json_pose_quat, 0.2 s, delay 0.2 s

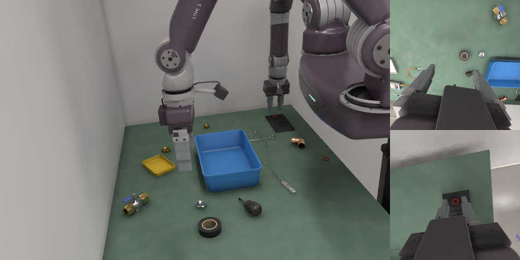R 145 -592 850, 4 -25 -97, -99 -15 0, 32. L 442 154 1071, 0 0 -100, 0 -100 0, 94. Base. Camera 349 881 1476, 8 -90 -43, -99 -5 -10
{"right": {"position": [0.145, -0.592, 0.850], "rotation": [0.082, 0.752, -0.647, 0.096], "gripper": 0.032}, "left": {"position": [0.442, 0.154, 1.071], "rotation": [0.001, -1.000, 0.000, 0.001], "gripper": 0.094}, "base": [0.000, 0.000, 0.000]}

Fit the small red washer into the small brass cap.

{"right": {"position": [0.145, -0.593, 0.841]}, "left": {"rotation": [0.000, -1.000, 0.000, 0.000]}}
